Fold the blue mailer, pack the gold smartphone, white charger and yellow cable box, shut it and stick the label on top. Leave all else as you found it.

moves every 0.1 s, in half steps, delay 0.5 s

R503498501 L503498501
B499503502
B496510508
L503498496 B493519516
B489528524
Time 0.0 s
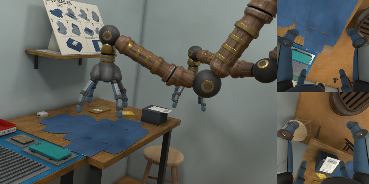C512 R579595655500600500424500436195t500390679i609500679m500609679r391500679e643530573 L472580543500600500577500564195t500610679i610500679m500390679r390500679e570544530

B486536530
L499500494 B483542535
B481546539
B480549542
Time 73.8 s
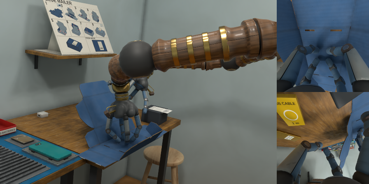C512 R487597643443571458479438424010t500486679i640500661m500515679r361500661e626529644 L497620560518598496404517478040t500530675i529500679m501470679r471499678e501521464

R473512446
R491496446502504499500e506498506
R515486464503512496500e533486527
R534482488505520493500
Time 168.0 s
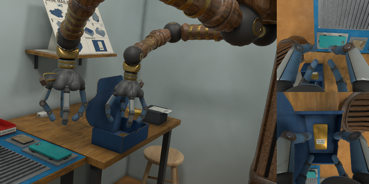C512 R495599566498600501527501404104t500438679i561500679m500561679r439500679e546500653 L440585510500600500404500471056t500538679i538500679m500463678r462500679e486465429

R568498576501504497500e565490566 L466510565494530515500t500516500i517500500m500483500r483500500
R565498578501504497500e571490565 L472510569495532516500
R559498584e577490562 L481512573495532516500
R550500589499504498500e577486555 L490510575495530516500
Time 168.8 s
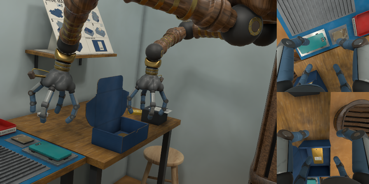C512 R520595595498600500522501402125t500427679i572500679m500572679r428500679e569494679 L422590531481598498403482513124t500572679i571500679m500429679r429500679e475470448

R483498599500504500500 L507508577496530514500e486508565
R477498598502504499500 L507506577496530514500
R472498596502504499500 L507504577497532515500
R472498596500504500500 L504500576497532515500
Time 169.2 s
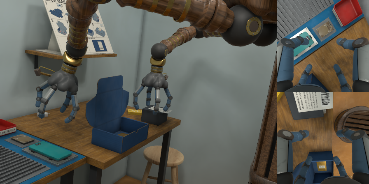C512 R526595616499600500519501402126t500427679i572500679m500572679r428500679e587491691 L421593548470595500411472535125t500573679i572500679m500428679r428500679e471472460

R472498596500504500500e517500506 L503498574496530514500
R474500595500504500500e512500505 L506498575496530514500
R474502595501504502500e509504504 L506500575497530515500
R474506593503504501500 L505504573497530515500
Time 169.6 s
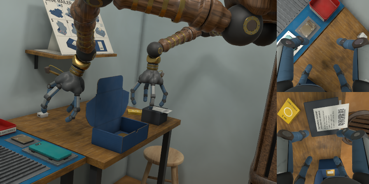C512 R521595638500600500517500401126t500427679i572500679m500572679r428500679e599488696 L421595566461592505425465556125t500573679i572500679m500428679r428500679e468474474

R476516587503504501500 L505514573496530514500
R476524580501504502500 L503524574496530514500
R482524561 L497530573496528514500e504532564
R488516539503502501500 L487528567498526513500e506530563
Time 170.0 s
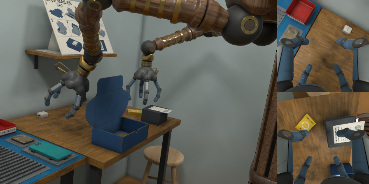C512 R514595659500600499514499401126t500427679i572500679m500572679r428500679e604488698 L421595583453588512445460573125t500573679i572500679m500428679r428500679e467476486

R496506518 L460512559500518509500e506530556
L433498547501508506500
L420494541505502509500
L416494538509500516500
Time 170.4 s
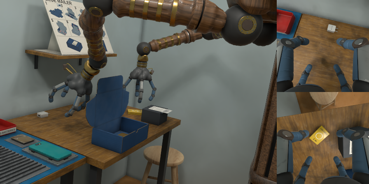C512 R509599679500600499511499401126t500427679i572500679m500572679r428500679e605492699 L421599600448583520467459585125t500573679i572500679m500428679r427500679e467480498

R501498497500500500500 L419496539514500524500e508566526
L427500537514500529500e510588513
L443502525512500525500e510576510
L460500515511500519500e510550517
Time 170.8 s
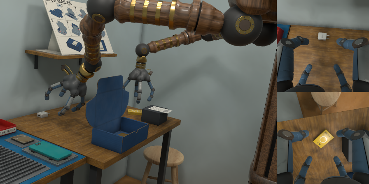C512 R508601683500600500510500401126t500427679i572500679m500572679r428500679e605494698 L410602613446580525480458588125t500573679i572500679m500428679r427500679e468485510

L481496506507500512500e507530512
Le504518507
R501498497
hold
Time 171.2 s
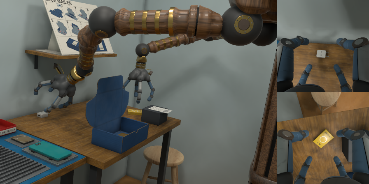C512 R508601683500600500510500401126t500427679i572500679m500572679r428500679e605493698 L393602623434568531488449585125t500573679i572500679m500428679r427500679e470497515

hold
hold
R500498496 L501496497
R499498494 L500496496
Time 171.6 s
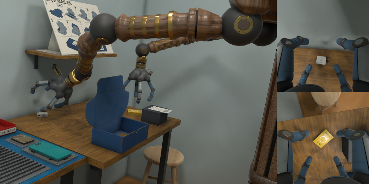C512 R508601683500600500511500401126t500427679i572500679m500572679r428500679e605494698 L389601625429562534491445583125t500573679i572500679m500428679r427500679e471503516

hold
hold
hold
L498504501t500495500i495500500m500505500r505500500
L493514504502504499500t500489500i489500500m500511500r511500500
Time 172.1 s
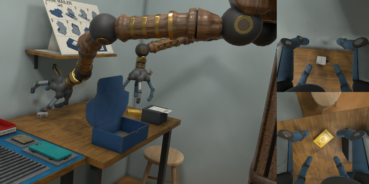C512 R507601682500600500511500401126t500427679i572500679m500572679r428500679e605494698 L389601625429562534491445583125t500573679i572500679m500428679r427500679e471503516

L490526506502506499500t500488500i488500500m500512500r512500500
L485532506501508502500t500488500i488500500m500512500r512500500
L486534508501508502500t500488500i488500500m500512500r512500500
L485530506500508500500t500488500i488500500m500512500r512500500
L490522503t500498500i497500500m500502500r503500500
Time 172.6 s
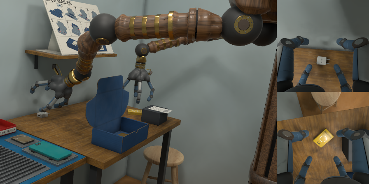C512 R507601682500600500511500401126t500427679i572500679m500572679r428500679e604494698 L388602625429562534491445583124t500572679i572500679m500428679r428500679e471504517

L497512499t500495498i492500498m500507498r507500498
L501506497t500492498i487500497m500512497r512500497
L501502497t500490498i486500497m500513497r513500497
L502502496i491500498
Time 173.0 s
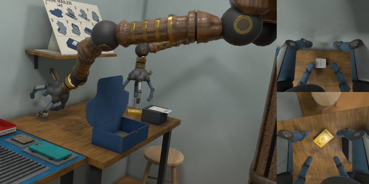C512 R507601682500600500510500401126t500427679i572500679m500572679r428500679e604494698 L385609627431562538496444583094t500556679i558500679m500443679r442500679e473510519

L502502496t500504502i506500502m500495503r495500503
Lm499492504r492500503
L501502497m499491503r491499503
L501504497m499495501r496499501
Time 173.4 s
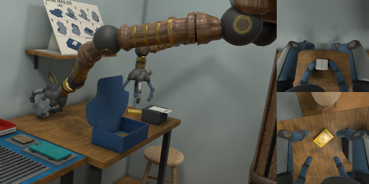C512 R507601682500600500511500401126t500427679i572500679m500572679r428500679e604494698 L384613628432562539498445583076t500548678i547500678m500452677r452500677e474513522

L502504496m500499500r496499501
Lm500501500r496498501
hold
L512498493499502498500r498498501
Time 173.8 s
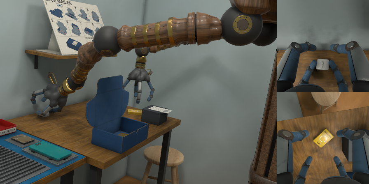C512 R507601682500600500511500401126t500427679i572500679m500572679r428500679e604494698 L384613628432562539498445583072t500546679i545500678m501455678r455501678e474513522

L523498487498502497500r499498501
L537498479496500493500
L550500474494500490500r499498500
L554502474492500486500
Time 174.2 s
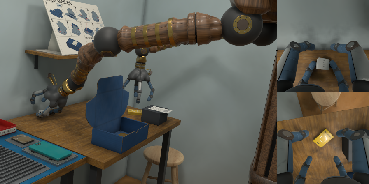C512 R507601682500600500510500401126t500427679i572500679m500572679r428500679e604494698 L384614628432562539498444583077t500548679i547500679m500451679r452501679e474514522

L554502474490500483500m500501499r500498499
L555502476487500482500
L555502476487500482500r499497500
L554502474488500479500
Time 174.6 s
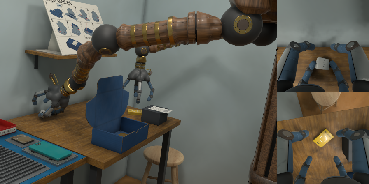C512 R507601682500600500511500401126t500427679i572500679m500572679r428500679e604494698 L388614626434564539497446584077t500548679i547500679m500452679r451501680e473511518

L552504475488500479500m499502500
L553504477487500477500e501474513
L555504476484500477500
L553502477485500478500m500501500
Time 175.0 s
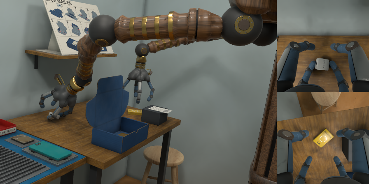C512 R507601682500600500510500401126t500427679i572500679m500572679r428500679e604494698 L400615621442574534491452587077t500548679i547500679m501452679r452500679e470504514

L553504477486500476500m500499500
L552506475486500476500r500500501
L551504476486500476500r500501500
L540502482489500481500
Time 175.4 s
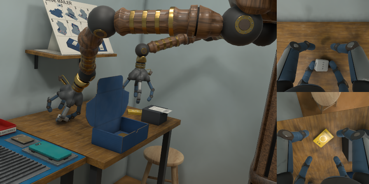C512 R507601682500600500511500401126t500427679i572500679m500572679r428500679e604494698 L412616615454584528484462591076t500548679i547500679m500452679r452499679e469496513

L527502487492500486500r501501500e503508510
L514500492
L505498497
hold
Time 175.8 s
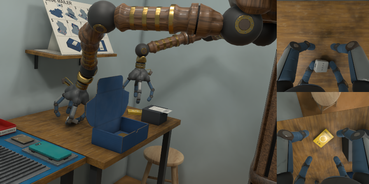C512 R507601682500600500511500401126t500427679i572500679m500572679r428500679e604494698 L424618610469593518479474594076t500548679i547500679m500452679r451498679e469493513

hold
Lt500502500i503500500m500498500r497500500
Lt500508500i508500500m500492500r492500500
Lt500513500i514500500m500487500r486500500
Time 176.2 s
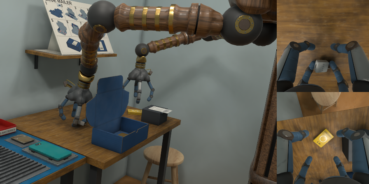C512 R507601682500600500511500401126t500427679i572500679m500572679r428500679e604494698 L431619607479597513477482596077t500548679i547500679m500452679r452500679e469493513

Lt500512500i513500500m500488500r487500500
hold
Lm500495500r494500500
Lm500496500r495500500
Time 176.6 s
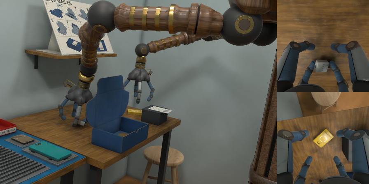C512 R507601682500600500511500401126t500427679i572500679m500572679r428500679e604494698 L431619607479597512477483596079t500549679i549500679m500451679r451500679e469493513

hold
Lm500497500r496500500
L502500496500500500500
L502498496
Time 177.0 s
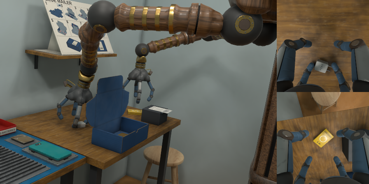C512 R507601682500600500510500401126t500427679i572500679m500572679r428500679e604494698 L431619607479597512477483596104t500562679i562500679m500439679r439500679e469493513

L501490497r498500500
L502478499m500499500
L502462499m500501500r501500500
L501452497m500502500r502500500
L501458497
L501470497r502500500e501486506
L502484499e502492508
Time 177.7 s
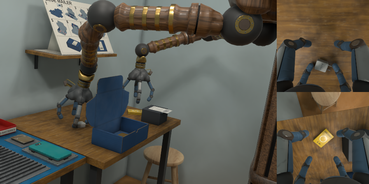C512 R507601682500600500511500401126t500427679i572500679m500572679r428500679e604494698 L431617607479597512477483596107t500562679i563500679m500435679r435500679e469493513

Le501506506
L501498497
hold
R502498496 Lt500497500i497500500m500503500r503500500
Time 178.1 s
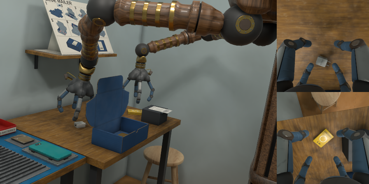C512 R507601682500600500511500401126t500427679i572500679m500572679r428500679e604494698 L431609607479597512477483596106t500562679i563500679m500437679r436500679e468487510

L504496495499494498500t500495500i492500500m500508500r508500500
L509496492499488494500t500494500i495500500m500505500r505500500
L513494490496480489500t500494500i495500500m500505500r505500500
L516494484494474485500t500495500i495500500m500505500r505500500
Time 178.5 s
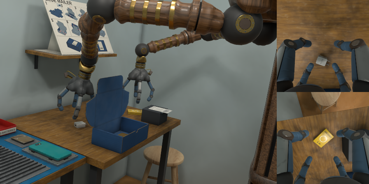C512 R507601682500600500510500401126t500427679i572500679m500572679r428500679e604493698 L431608607479597512477483596106t500562679i563500679m500437679r437500679e468485511

L519494485496472484500t500492498i488500498m500512498r512500498
L518496483496470484500t500498500i498500500m500502500r502500500e501512511
L518494483496470484500i500500501m500500501r500500501
L516494484494472485500i503500501m500497501r497500501
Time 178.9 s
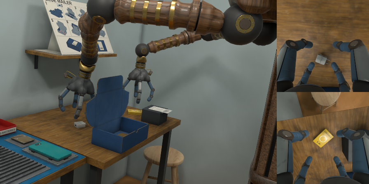C512 R507601682500600500511500401126t500427679i572500679m500572679r428500679e604493698 L432607606482598510470485594095t500557679i557500679m500442679r442500679e468486511

L513496486496478489500t500501500
L509496492498486492500
L504496495498492497500
hold
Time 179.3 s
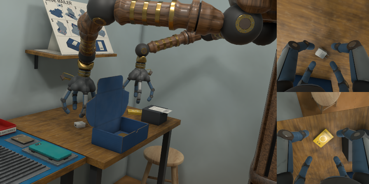C512 R507601682500600500511500401126t500427679i572500679m500572679r428500679e604493698 L436607603492600503448493585082t500551678i551500678m500449678r449500678e469487511

hold
hold
L502510496t500495500i495500500m500505500r505500500
L502524496
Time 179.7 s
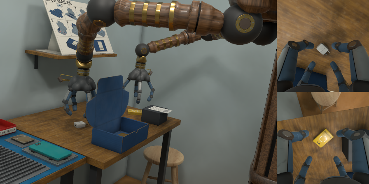C512 R507601682500600500510500401126t500427679i572500679m500572679r428500679e604493698 L439606601500600500436500577086t500553679i553500679m500447679r447500679e468488511

L501542497502502499500t500495500i495500500m500505500r505500500e504532516
L501552497t500495500i495500500m500505500r505500500
L501548497t500495500i495500500m500505500r505500500
L501536497t500495500i495500500m500505500r505500500
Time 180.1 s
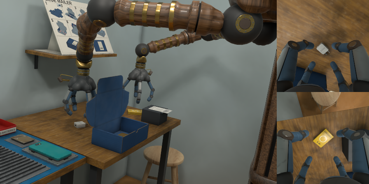C512 R507601682500600500511500401126t500427679i572500679m500572679r428500679e604493698 L439606601500600500435500576086t500553679i553500679m500447679r447500679e469488511

L501522497t500495500i495500500m500505500r505500500
L502512499t500495500i495500500m500505500r505500500
Lt500495500i495500500m500505500r505500500
Lt500495500i495500500m500505500r505500500
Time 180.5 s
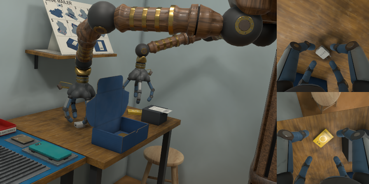C512 R507601682500600500511500401126t500427679i572500679m500572679r428500679e605494698 L439616600500600500436500577072t500546679i546500679m500454679r454500679e469494513

L501498497t500495500i495500500m500505500r505500500
Lt500495500i495500500m500505500r505500500
Lt500495500i495500500m500505500r506500500
Lt500495500i498500500m500505500r506500500
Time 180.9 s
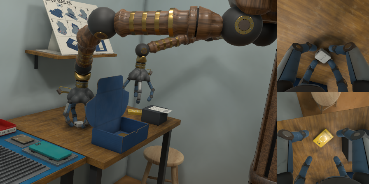C512 R507601682500600500511500401126t500427679i572500679m500572679r428500679e605494698 L439621600500600500436500577060t500539679i540500679m500460679r459500679e470498514

Lt500495500i500500499m500506500r506500500
Lt500495500i500500499m500506500r507500499
Lt500495500m500506500r507500499
Lt500495500m500501500r507500499
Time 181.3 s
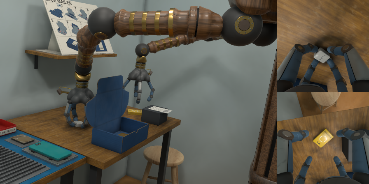C512 R507601682500600500511500401126t500427679i572500679m500572679r428500679e605494698 L439621600500600500436500577048t500533679i535500679m500465679r464500679e470498514

Lt500500499r506500499
Lt500501499r504500499
Lt500496498i495500498m500508497r506500497
Lt500492497i490500496m500513495r509500495
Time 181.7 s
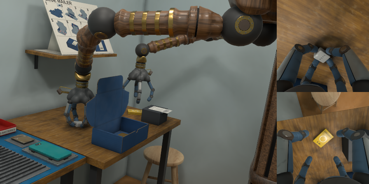C512 R507601682500600500511500401126t500427679i572500679m500572679r428500679e605494698 L439621600500600500436500577036t500527679i536500679m500471680r470500680e470498514

L501498497t500490496i486500494m499515493r513500493
L501492497i487500495
L501482497t500491496
L502460499m500514494r512500495e499480503
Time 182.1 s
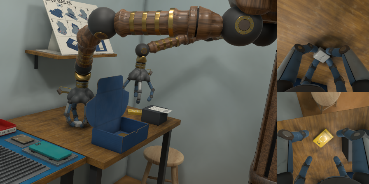C512 R507601682500600500510500401126t500427679i572500679m500572679r428500679e605494698 L439621600500600500436500577034t500526679i536500679m501472679r473500679e470498514

L502438496e497462499
L500420491e496452489
L496416481500498500500e495452480
L489428456498492501500
L485446433498488501500
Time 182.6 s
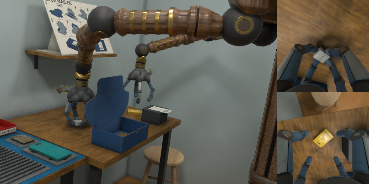C512 R507601682500600500511500401126t500427679i572500679m500572679r428500679e605494698 L439618600500600500436500577033t500525679i535500678m500473679r474500679e469497513

L480466415500484500500e493476435
L475478404500482500500e496478431
L475490399500480500500e498486428
L475496399500480500500e502486430
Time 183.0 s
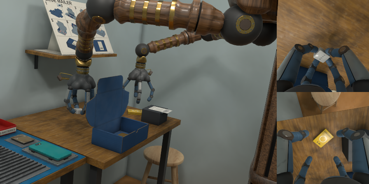C512 R507601682500600500511500401126t500427679i572500679m500572679r428500679e605494698 L438602598499600500435499576033t500525679i535500678m500473679r474500679e468485509

L476500396500480500500e504488434
L476498396498480501500e505494433
L479498397498480501500e509494431
L482498395498480501500e511492434
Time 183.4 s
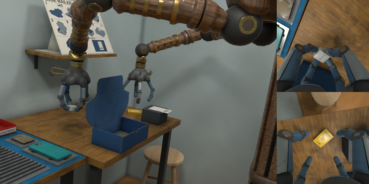C512 R507601682500600500511500401126t500427679i572500679m500572679r428500679e604494698 L433595579498600500426499567033t500525679i535500678m500473679r474500679e467477493

L492498397498480501500e515484434
L504498397499480503500e519482432
L519498400499480503500e522482433
L535498404498480501500
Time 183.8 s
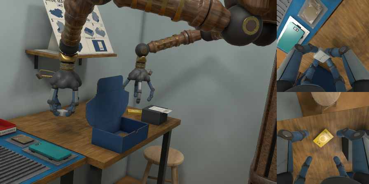C512 R507601682500600500510500401126t500427679i572500679m500572679r428500679e605494698 L427595556497600499416498555033t500525679i535500678m500473679r474500679e468472476

L555498414500480500500e529500421
L568498425500480500500e532500422
L580498439498480501500e531506429
L590498456498480501500e529514438
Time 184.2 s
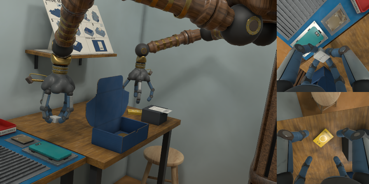C512 R507601682500600500511500401126t500427679i572500679m500572679r428500679e604494698 L426595533496600499409497541033t500525679i535500678m500473679r474500679e472468459

L598500474498480501500e522506458
L602498490498480501500e512494481
L603498511500482500500e501494502
L599498529500482500500e490502515
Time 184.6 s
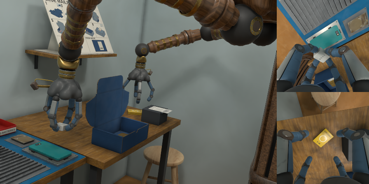C512 R507601682500600500510500401126t500427679i572500679m500572679r428500679e604494698 L439595515495600498404496527033t500525679i535500678m500473679r474500679e479464441

L591498547500480500500e477514536
L581500562498480501500t500490495r511500495e464524555
L568500576498480501500e456532569
L555500586500480500500e455534578
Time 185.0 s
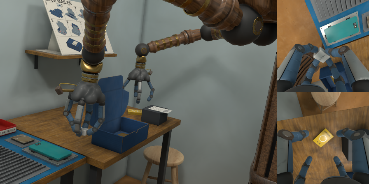C512 R507601682500600500510500401126t500427679i572500679m500572679r428500679e604494698 L460595510494600497401494511033t500525679i535500678m500473679r474500679e485464430

L542500594500480500500e455536587
L531502595500480500500e459536594
L521506594500482500500
L515512588501484502500
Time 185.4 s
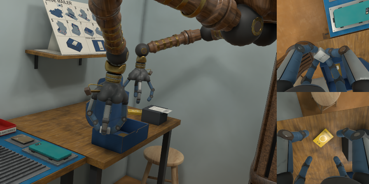C512 R507601682500600500510500401126t500427679i572500679m500572679r428500679e604494698 L479595522493600496400493497033t500525679i535500678m500473679r474500679e482466436

L511514568501488502500
L509512543501492502500
L506506522
hold
